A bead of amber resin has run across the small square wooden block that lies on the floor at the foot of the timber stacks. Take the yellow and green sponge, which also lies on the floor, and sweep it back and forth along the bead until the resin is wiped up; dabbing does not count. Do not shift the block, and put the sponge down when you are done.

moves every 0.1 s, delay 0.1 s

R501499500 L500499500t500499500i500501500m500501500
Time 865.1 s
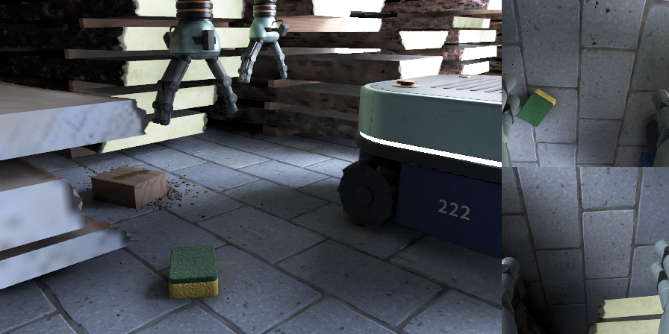C517 R507527549500600500426500433126t500425646i512574647m488574647e574439520 L475532437500600500574500567126t500575645i512426647m488426647e517474371

L503501494499502500500t500491500i500509500m500509500
L506504484498505500500t500488500i500512500m500512500
L513508473497508500500t500489500i500511500m500511500
Re500497500 L521510466495511500500t500491500i500511500m500511500
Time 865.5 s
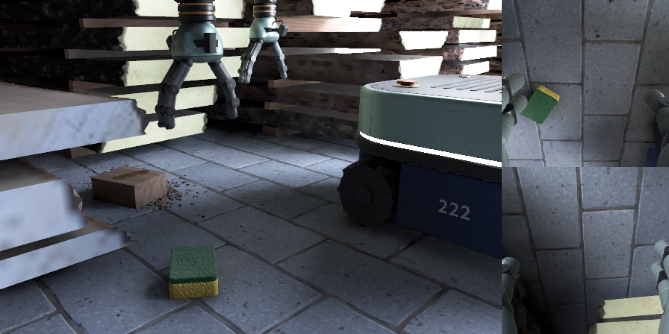C517 R506527549500600500426500433126t500425646i512574647m488574647e575440519 L477534431500600497579502562110t500564646i512437647m488437647e518469364

L526512462494513500500t500493500i500511500m500511500
R501498500 L528513461494514500500t500494500i500504500m500504500
L526515459494514500500t500494500i500504500m500504500
L520517458494513501500t500502500i500503500m500503500
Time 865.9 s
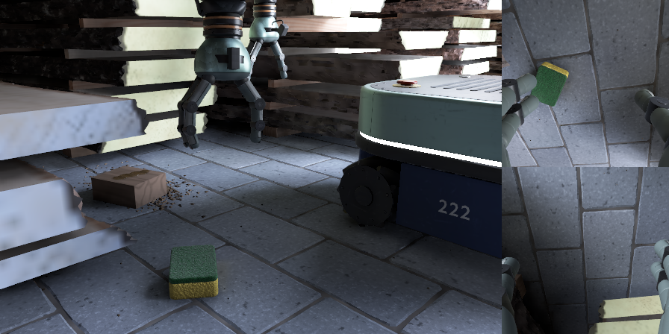C517 R507527549500600500426500433126t500425646i512574647m488574647e575440520 L489541413498599488590507543094t500556646i512445647m488445647e519457351

L509519458495513501500t500490501i500513500m500513500
L498522459495513501500t500498500i500502500m500502500
L488523465495512502500t500494500i500503500m500503500
L483522475495511502500t500502499i500495500m500495500
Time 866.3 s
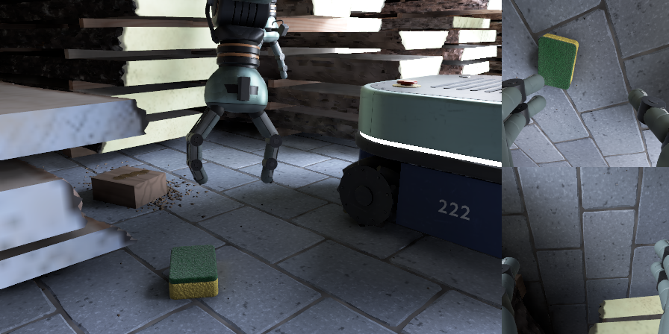C517 R507527549500600500426500433126t500425646i512574647m488574647e575440519 L489550396493598481596511524083t500552646i512451647m488451647e520450346

L483519483496509501500
L487515490497506501500t500502499
L492509495498504501500
hold
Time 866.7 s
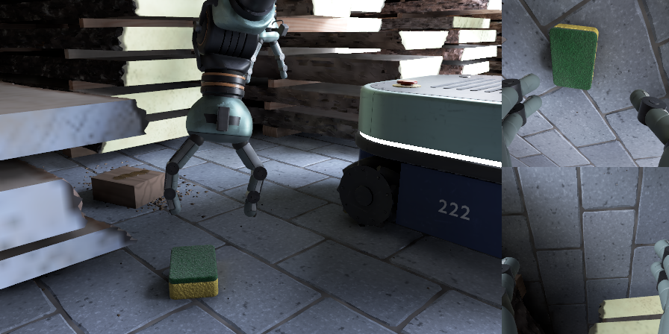C517 R507527549500600500426500433126t500425646i512574647m488574647e575441519 L483558390490597477598513513088t500553645i512448647m488448647e526458348

L500499500500500501500
hold
hold
hold
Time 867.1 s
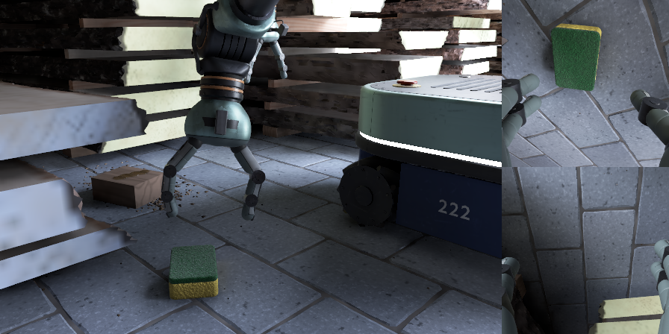C517 R507527549500600500426500433126t500425646i512574647m488574647e575441519 L483558390489597477598514513088t500553645i512448647m488448647e526458348

hold
L500498500
hold
L500498500
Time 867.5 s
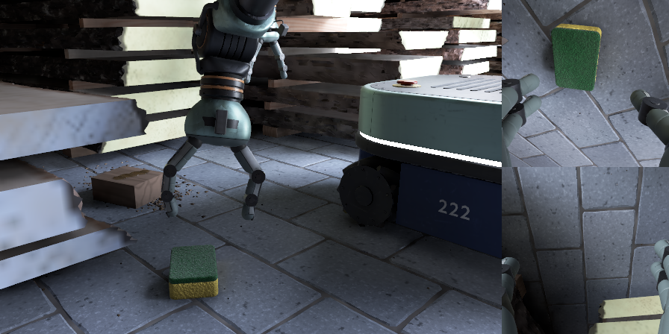C517 R507527549500600500426500433126t500425646i512574647m488574647e575441519 L483557390489597477598514513088t500553645i512448647m488448647e526458348

hold
hold
R501500499
R501505499e499502501 L500505500e501506500
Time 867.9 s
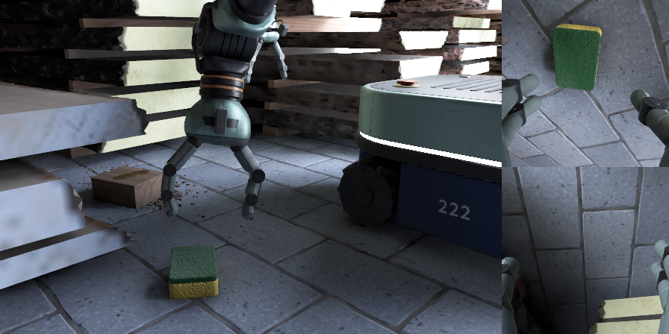C517 R507527549500600500426500433126t500425646i512574647m488574647e575441519 L483557390489597477598514513088t500553645i512448647m488448647e526457348

R501512500e499510501 L500513500e501514500
R501518500e500519500 L500518500e500519500
R500519500e500521500 L500518500e499520500
R500514500e500516500 L500514500e499516500
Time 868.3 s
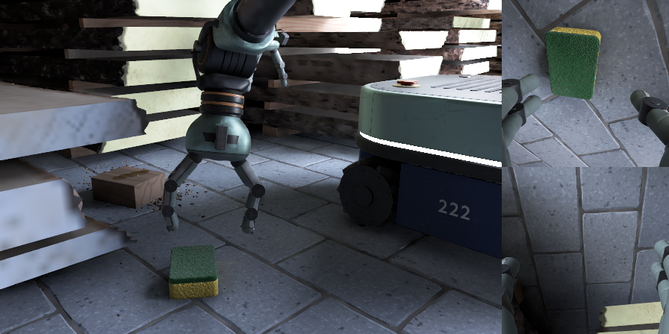C517 R507535549500600500426500433126t500425646i512574647m488574647e575447520 L483565390489597477598514513088t500553645i512448647m488448647e526465348

R500505500e500507500 L500506500
Re500501500
hold
hold
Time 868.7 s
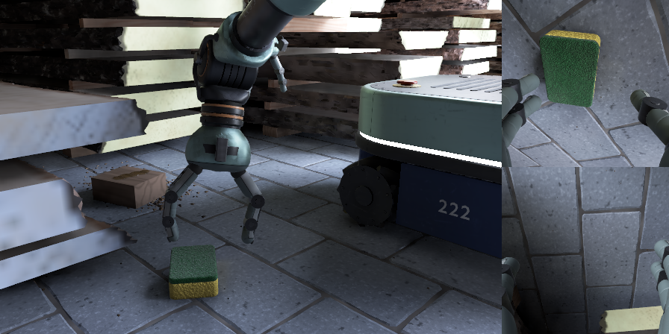C517 R506536549500600500426500433126t500425646i512574647m488574647e574449520 L483567390489597477598514513088t500553645i512448647m488448647e525467348

L490502499
L481506497t500493500i500503499m500503499
L484517495500501500500t500486500i500511499m500511499
L492526494i500511500m500511500
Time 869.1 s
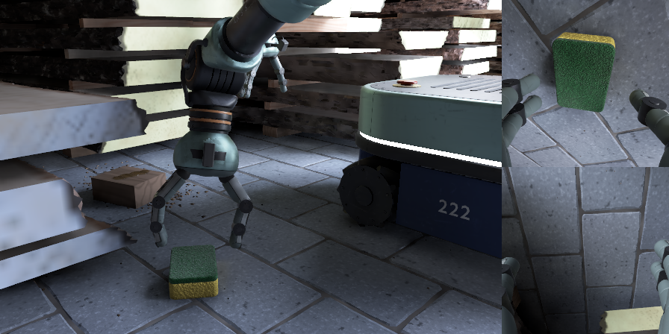C517 R507536549500600500426500433126t500425646i512574647m488574647e574449520 L477571389490597477598514513079t500548645i512451646m488451646e526471351

L497524495i500512500m500512500
L498516496i500512500m500512500
L499507498t500498500i500512500m500512500
L500502499t500491500i500505500m500505500
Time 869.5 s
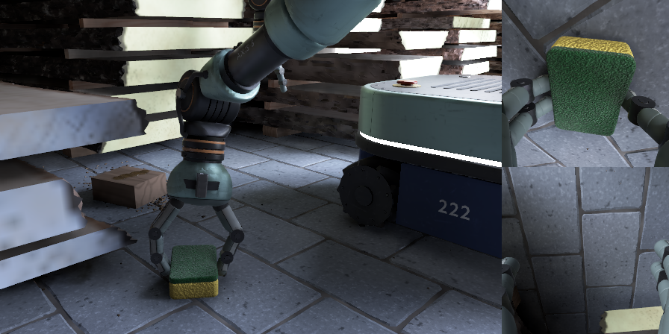C517 R507536549500600500426500433126t500425646i512574647m488574647e574449520 L476579387489597477598514513058t500540645i512465647m488465646e530478355

Lt500490500i500505500m500505500
Lt500498500i500502500m500502500
Lt500494499i500507499m500507499
R501499500 Lt500489498i500512498m500512498
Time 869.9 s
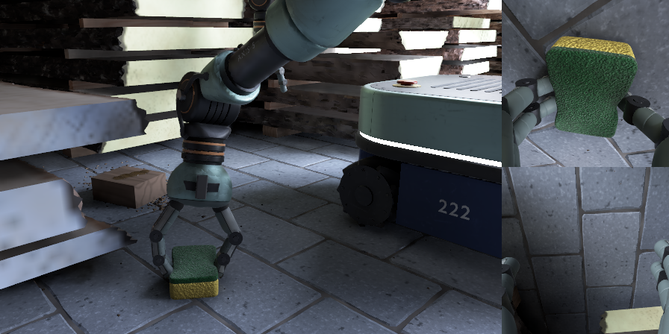C517 R507536549500600500426500433126t500425646i512574647m488574647e574449520 L476579387489597477598514512053t500537645i512467647m488467647e530478355

Lt500486498i500513498m500513498
Lt500487498i500512498m500512498
Lt500488498i500511498m500511498
Li500510498m500510498
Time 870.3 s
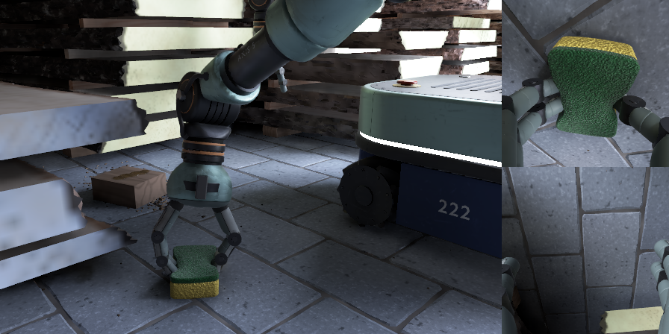C517 R507536549500600500426500433126t500425646i512574647m488574647e574449520 L476579387489597477598514512039t500530645i512474646m488474646e530478355

Lt500492499i500508499m500508499
Lt500495499i500506499m500506499
L500495504500501500500t500498500i500503500m500503500
L498487511500502500500t500499500
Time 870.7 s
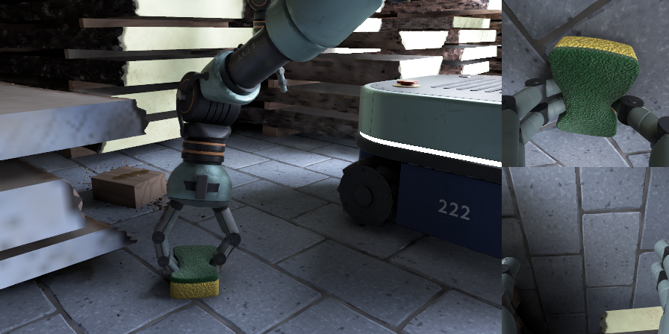C517 R507536549500600500426500433126t500425646i512574647m488574647e574449520 L476578388489597477598514512038t500530645i512475646m488475646e530478355

L496479522501506500500i500502500m500502500
L494472533501511500500t500498500
L491470540501513500500
L488473542501514500500m500502500
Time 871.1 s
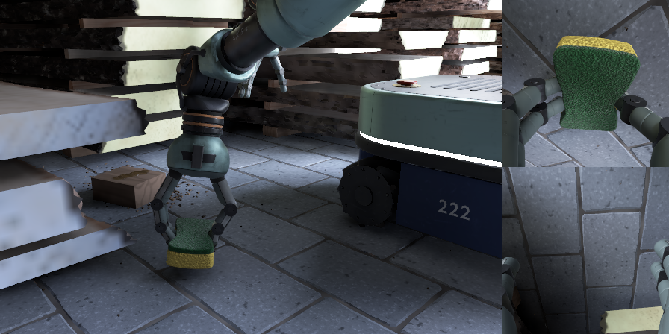C517 R507536549500600500426500433126t500425646i512574647m488574647e574449520 L473567401486597481599514498043t500534646i512473647m488474647e526478356

L486478543501514499500i500502500
L482481545501514499500t500496499
L479484544501514499500
L475488542501515500500
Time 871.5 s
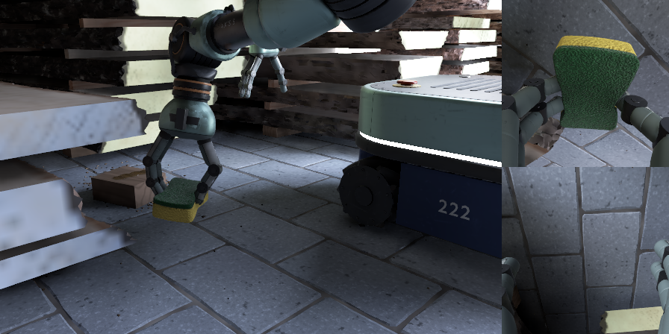C517 R507536549500600500426500433126t500425646i512574647m488574647e574449520 L465559421484598485597512477045t500535646i512472647m488473647e524487369

L471491542501515500500
L469493540501514500500i500504499m500504499
L467495539501514500500t500495499
L465498537501515500500t500494499
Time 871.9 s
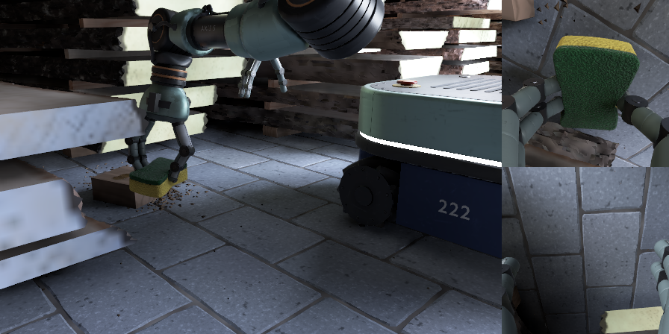C517 R507536549500600500426500433126t500425646i512574647m488574647e574449520 L451557439482598490589512456045t500535646i512473647m488473647e519493389

L464500536501515499500i500505499
L463501537501515499500m500504499
L466502535501514500500
L471503531501512500500i500504499
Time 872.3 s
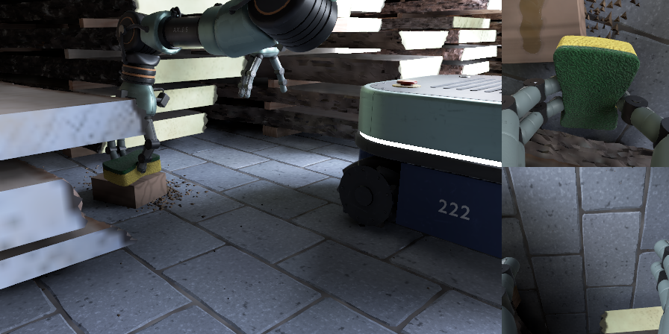C517 R507536549500600500426500433126t500425646i512574647m488574647e574449520 L435558455483598496578511438044t500535646i512473647m488473647e509490411

L477503526500510500500
L484503520500507501500
L490502514500505501500
hold
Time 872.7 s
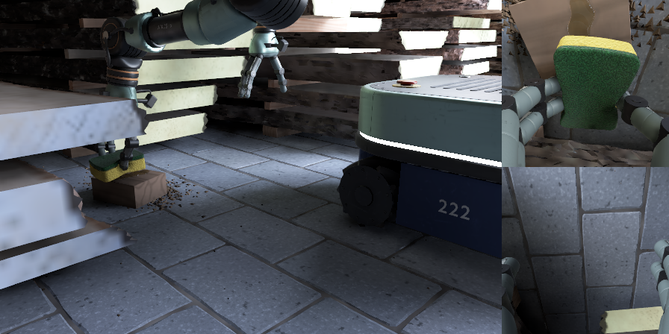C517 R506536549500600500426500433126t500425646i512574647m488574647e574449520 L428560464483598498570511429044t500535646i512473647m488473647e503483425

hold
hold
hold
hold
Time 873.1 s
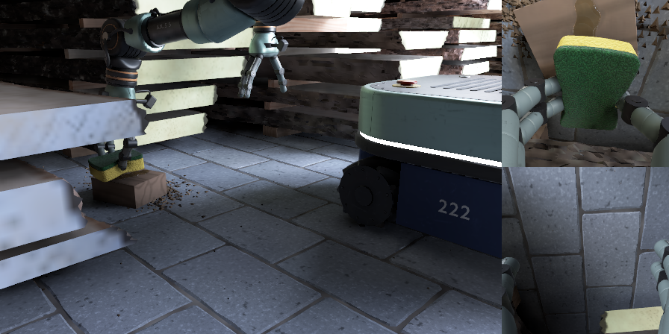C517 R506536549500600500426500433126t500425646i512574647m488574647e574449520 L427560464482598498569511429044t500535646i512473647m488473647e503483425

L506500505
L512502510
L515504512499500501500
L512506511
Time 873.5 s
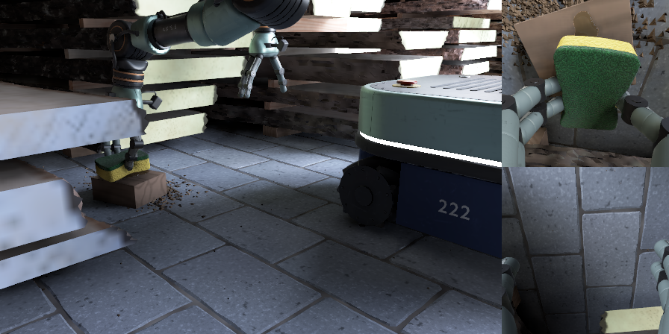C517 R506536549500600500426500433126t500425646i512574647m488574647e574449520 L431561468482598497569511429044t500535646i512473647m488473647e506485426

L511507510499500501500
L511506510499500502500
L511506510498500502500
L511505510498500502500
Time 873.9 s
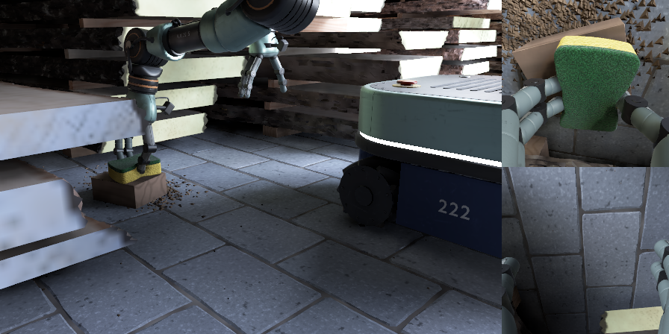C517 R506536549500600500426500433126t500425646i512574647m488574647e574449520 L435564472480598496569511428044t500535646i512473647m488473647e509486428

L509503508499500502500
L508502506499500501500
L502501501
L496500495
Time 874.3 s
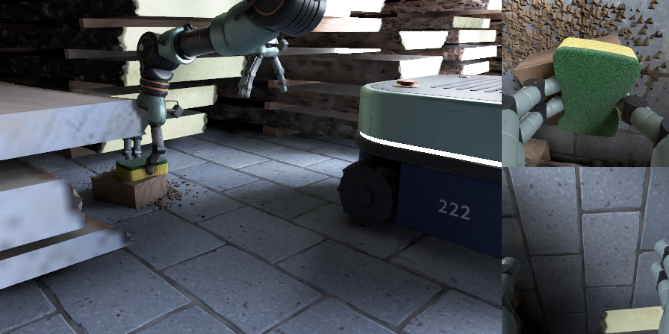C517 R507536549500600500426500433126t500425646i512574647m488574647e574449520 L438566475478597493569511428044t500534646i512473647m488473647e511487431

L489500488
L483500482
L480499480
L481499481
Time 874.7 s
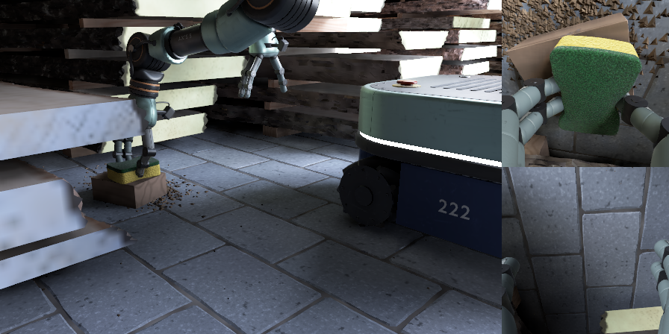C517 R507536549500600500426500433126t500425646i512574647m488574647e574449520 L432566469478597494569511428044t500534646i512473647m488473647e507485429

L485499484
L491500490
L498500498500500501500
L505499504
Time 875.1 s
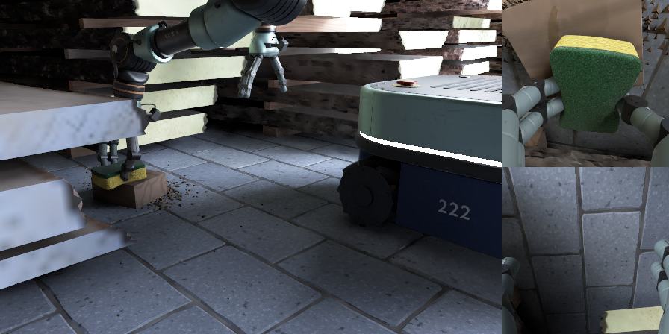C517 R507536549500600500426500433126t500425646i512574647m488574647e574449520 L428566465478597494569511428044t500534646i512473647m488473647e505483428

L513499511
L518500516
L520500518
L520500518
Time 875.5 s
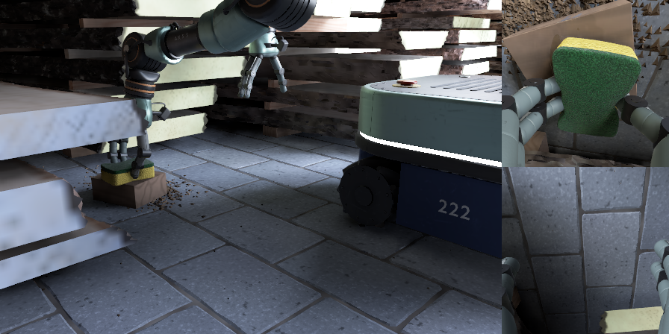C517 R506536549500600500426500433126t500425646i512574647m488574647e574449520 L433566470477597493569511428044t500534646i512473647m488473647e508485429

L516499514
L511500509
L503500502
L496500496
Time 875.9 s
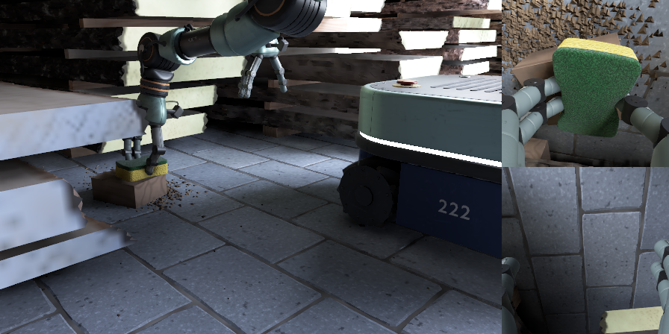C517 R507536549500600500426500433126t500425646i512574647m488574647e574449520 L438566474477597493569511428044t500534646i512473647m488473647e512488431

L489499489
L483499484
L481500481
L482499481
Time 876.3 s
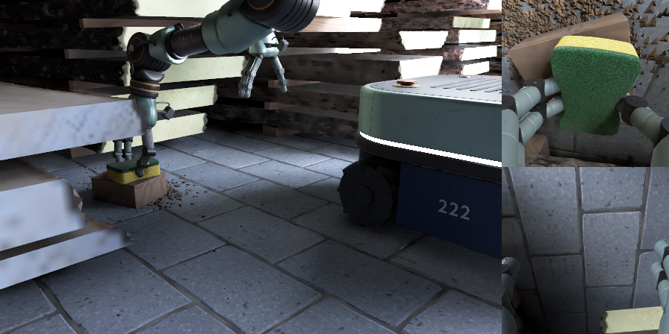C517 R507536550500600500426500433126t500425646i512574647m488574647e574449520 L432566469478597493569511428044t500534646i512473647m488473647e507485429

L486499486
L491500491
L499499498
L506499505
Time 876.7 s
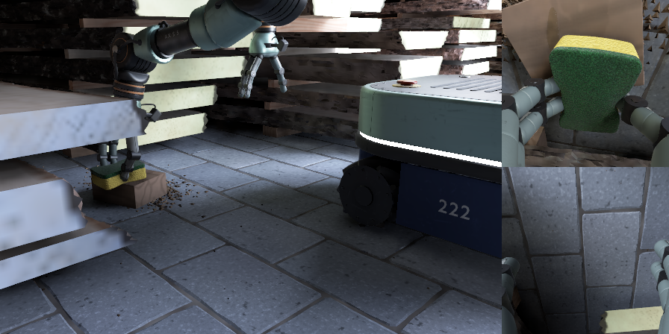C517 R506536549500600500426500433126t500425646i512574647m488574647e574449520 L428566465478597494569511428044t500534646i512473647m488473647e505483428

L513500512
L518500517
L520500518
L521500519
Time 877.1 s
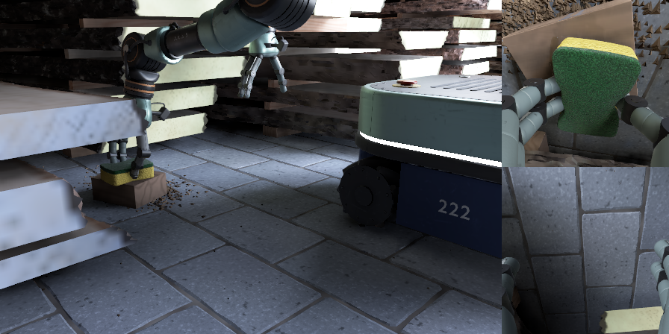C517 R506536549500600500426500433126t500425646i512574647m488574647e574449520 L434566471477597493569511428044t500534646i512473647m488473647e509486430

L516499515
L512498509
L508488499
L506477490
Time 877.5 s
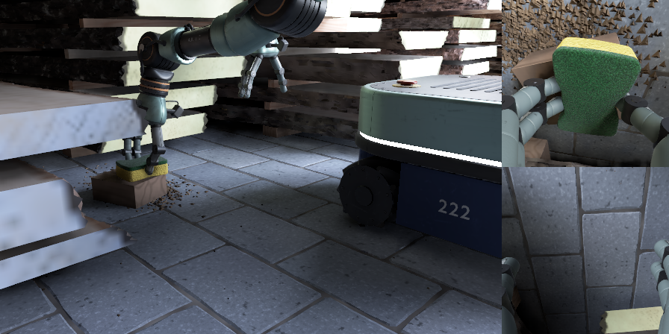C517 R507536549501600500426500433126t500425646i512574647m488574647e574449520 L439564474477597493569511428044t500534646i512473647m488473647e513489429

L505471477
L506471467
L507475462
L507481463
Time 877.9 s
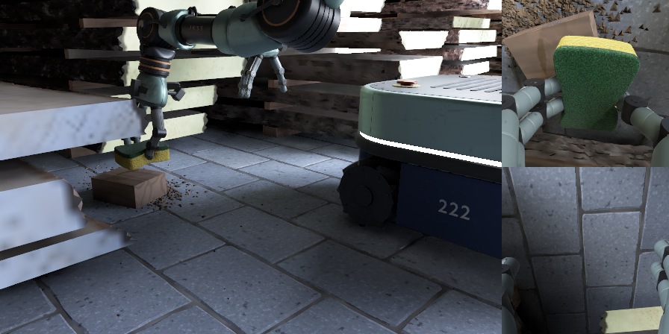C517 R507536549500600500426500433126t500425646i512574647m488574647e574449520 L441553463477597494569512428044t500534646i512473647m488473647e515493417

L506486468
L505491476
L503495487
L501498495
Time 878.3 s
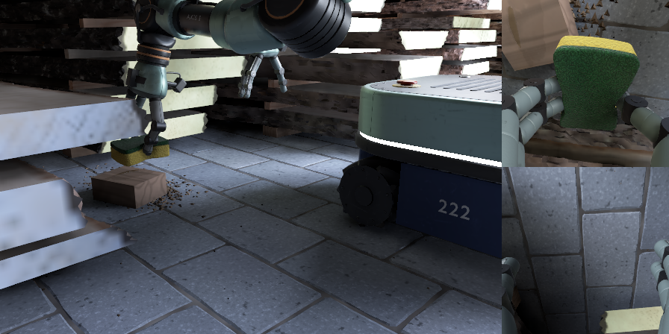C517 R507536549500600500426500433126t500425646i512574647m488574647e574449520 L444548450477597494569511428044t500534646i512473647m488473647e515493400

hold
hold
L493499509500500499500
L485500518501500499500
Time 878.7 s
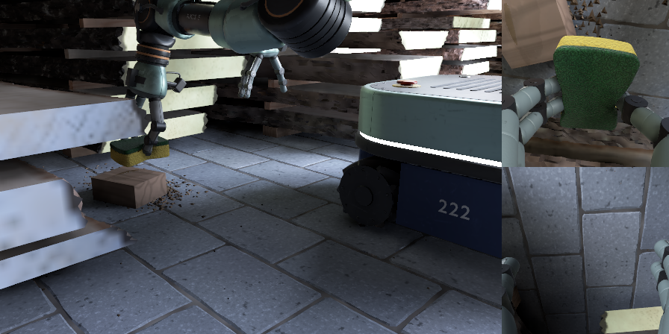C517 R507536549500600500426500433126t500425646i512574647m488574647e574449520 L443549451478597494569511428044t500534646i512473647m488473647e514493402

L477503527502500499500
L472507532502500498500
L473510532
L477513527502500499500
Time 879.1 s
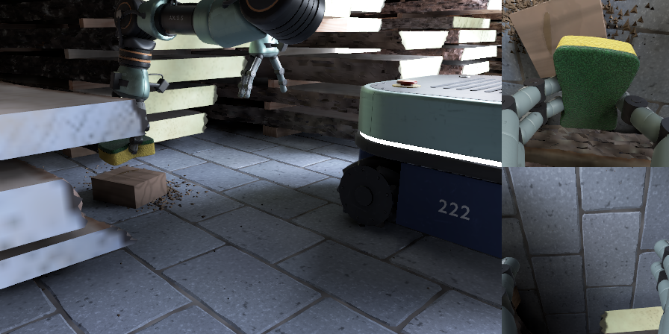C517 R506536549500600500426500433126t500425646i512574647m488574647e574449520 L433552463481598496569511429044t500534646i512473647m488473647e509489415

L481515521502500499500
L485515517
L494513512
L504508510
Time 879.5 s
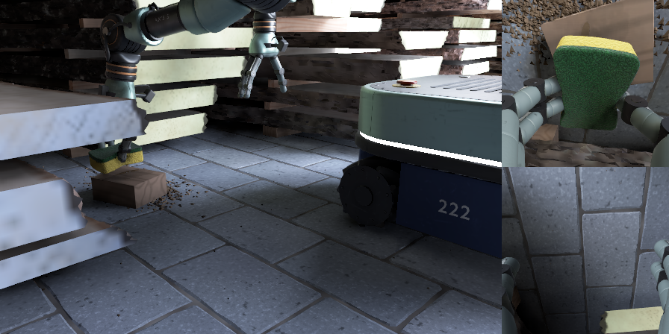C517 R506536549500600500426500433126t500425646i512574647m488574647e574449520 L425559472482598498569511429044t500534646i512473647m488473647e500476434

L510506509
L512506509500500501500
L511506510499500502500
L511507510
